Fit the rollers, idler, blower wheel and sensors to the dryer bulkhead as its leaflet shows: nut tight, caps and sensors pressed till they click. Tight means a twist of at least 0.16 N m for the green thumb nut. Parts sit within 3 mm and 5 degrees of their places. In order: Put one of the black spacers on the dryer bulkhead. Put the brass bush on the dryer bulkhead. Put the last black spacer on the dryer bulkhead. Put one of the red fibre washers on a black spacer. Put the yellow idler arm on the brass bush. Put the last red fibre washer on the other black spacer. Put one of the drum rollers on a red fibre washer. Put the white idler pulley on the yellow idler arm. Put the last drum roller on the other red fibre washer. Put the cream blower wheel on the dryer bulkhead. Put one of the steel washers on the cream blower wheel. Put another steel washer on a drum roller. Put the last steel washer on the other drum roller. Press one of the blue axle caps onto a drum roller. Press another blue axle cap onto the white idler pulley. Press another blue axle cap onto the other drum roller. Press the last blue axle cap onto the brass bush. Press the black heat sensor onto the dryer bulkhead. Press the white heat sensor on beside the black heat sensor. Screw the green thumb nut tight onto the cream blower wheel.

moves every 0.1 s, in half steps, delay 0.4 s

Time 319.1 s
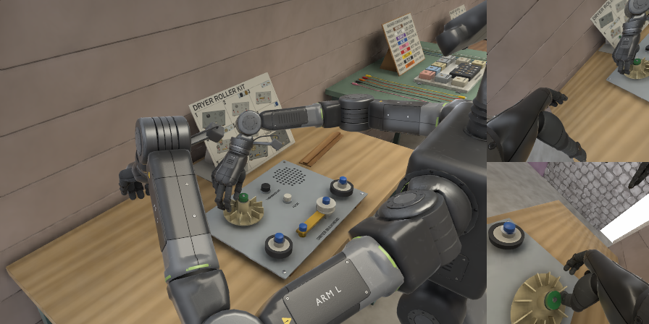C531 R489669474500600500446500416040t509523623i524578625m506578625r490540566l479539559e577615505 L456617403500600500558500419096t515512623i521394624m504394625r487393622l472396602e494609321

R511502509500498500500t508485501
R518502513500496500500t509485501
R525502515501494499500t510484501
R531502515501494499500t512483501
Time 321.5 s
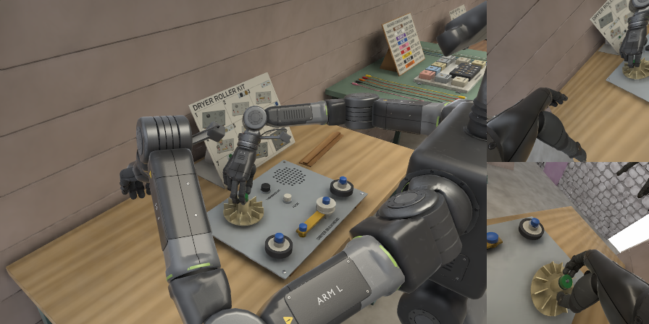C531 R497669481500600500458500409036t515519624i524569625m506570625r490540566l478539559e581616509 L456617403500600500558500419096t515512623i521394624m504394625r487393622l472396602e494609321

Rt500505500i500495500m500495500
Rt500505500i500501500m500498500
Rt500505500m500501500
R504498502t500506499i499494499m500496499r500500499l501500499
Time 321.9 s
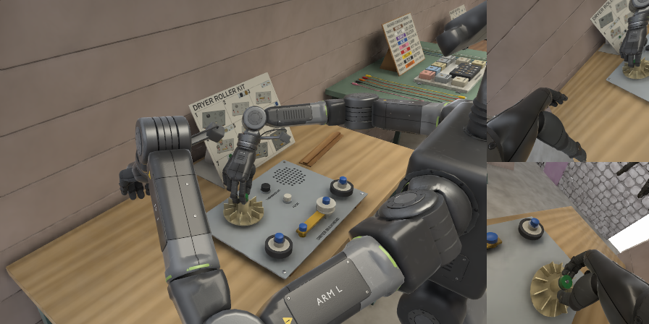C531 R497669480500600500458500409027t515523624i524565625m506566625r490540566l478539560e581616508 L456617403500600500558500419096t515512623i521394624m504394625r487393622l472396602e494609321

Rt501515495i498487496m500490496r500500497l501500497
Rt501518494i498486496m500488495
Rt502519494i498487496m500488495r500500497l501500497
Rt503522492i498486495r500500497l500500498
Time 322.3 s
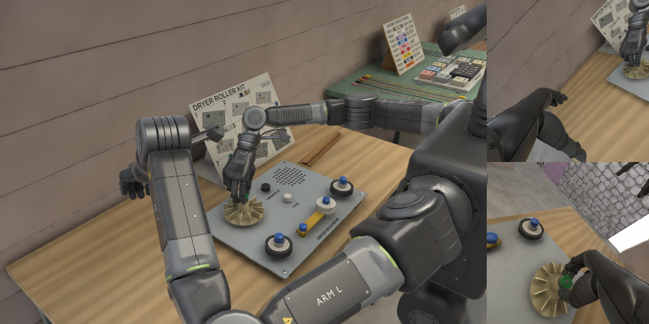C531 R497669481500600500458500409022t515528625i524566626m506565626r490540566l478539560e581616508 L456617403500600500558500419096t515512623i521394624m504394625r487393622l472396602e494609321

Rr500500497l500500498
Rt503525491i498485495m499487494r500500497l500500498
Rt503526491m499486494r500500497l501501498
Rl500501498
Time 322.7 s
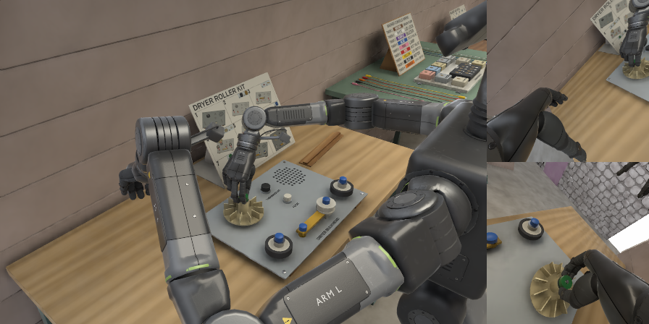C531 R497670480500600500458500409019t515529624i524563626m507563625r490540563l479539557e581616508 L456617403500600500558500419096t515512623i521394624m504394625r487393622l472396602e494609321

R504496502500508500500r500501498l500501498
R504496502500524500500
R504498502500540500500e529492525
R504498502500548500500t505526491r500501498l500501499
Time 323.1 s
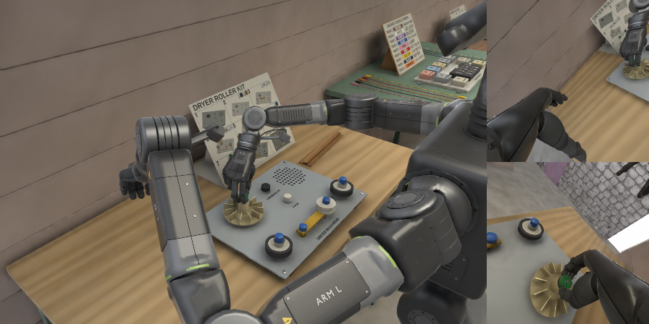C531 R497670480500600500458500409019t515529624i524563626m507563625r490540559l479540554e581616509 L456617403500600500558500419096t515512623i521394624m504394625r487393622l472396602e494609321

R504496502500548500500
R501496501500550500500
R501496501500546503500t510526490m498484493r499502499l500500499
R501496504500536503500
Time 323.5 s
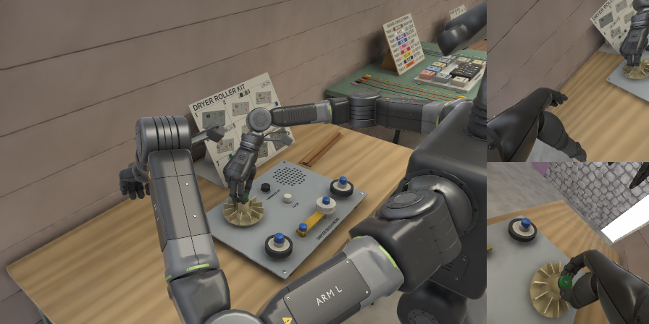C531 R497670480500600500443500418018t512529624i525562625m507563625r490541558l479541552e584615511 L456617403500600500558500419096t515512623i521394624m504394625r487393622l472396602e494609321

R500496506500526503500
R500496506500520500500e503482506
R501498501500494500500t511525490i497490496
hold
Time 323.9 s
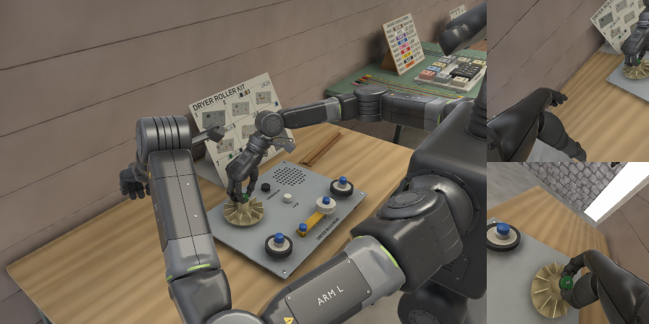C531 R497670480500600500421500438017t511529624i524559625m507564626r490542556l478542551e589613516 L456617403500600500558500419096t515512623i521394624m504394625r487393622l472396602e494608320

hold
hold
Rt511525491
R501498501500506500500
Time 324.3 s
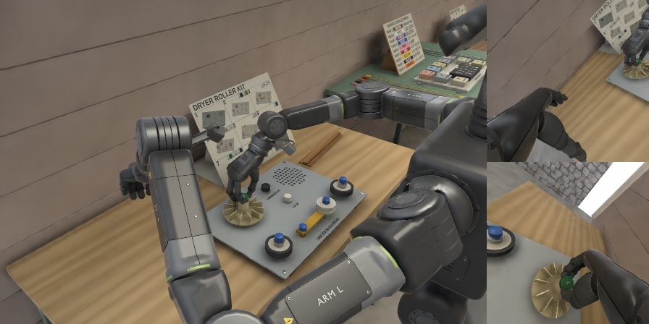C531 R498670479500600500419500441017t512530623i524559625m506564626r490543556l478541551e590611517 L456617403500600500558500419096t515512623i521394624m504394625r487393622l472396602e494609321

R501498504500512500500
R500498506500520500500
R498498507500522500500
R498498507501520501500
R500498508501514501500
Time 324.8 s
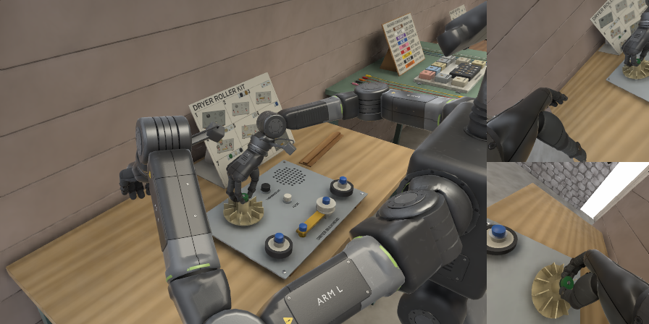C531 R498670479500600500419500441017t514530623i523559625m506564625r490543556l478541551e590612516 L456617403500600500558500419096t515512623i521394624m504394625r487393622l472396602e494609321

hold
hold
hold
R500496508500492500500t506516495i499494498m499490496
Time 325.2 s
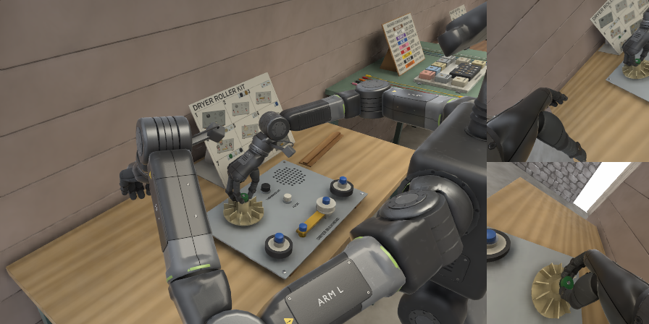C531 R497670479500600500413500451017t515530624i523559625m506564625r490543556l478541551e591610517 L456617403500600500558500419096t515512623i521394624m504394625r487393622l472396602e494609321

R500496508500482500500t501503500i500499500m500498500
R498496507500484500500t500499500i500501500m500501500
Rt500499500i499501500m500501500
Rt499498499i499501499m500502499
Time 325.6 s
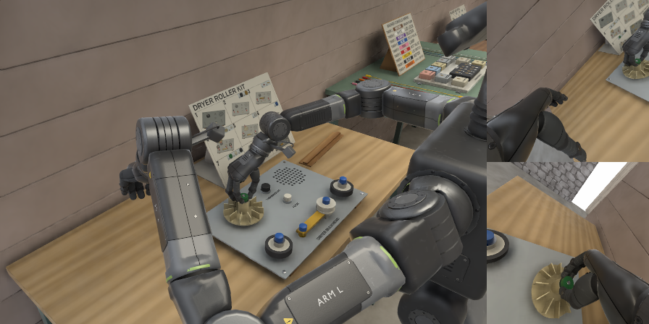C531 R497670479500600500413500451017t515530624i523559625m506564625r490543556l478541551e591610517 L456617403500600500558500419096t515512623i521394624m504394625r487393622l472396602e494609321

Rt499498500i499501500m500502500
Rt499493500i500509500m500507500r500498502l500499502
Rt500492501i500513500m500508500r500499504l500499503
Rt500494500i500513499r501497505l501497504
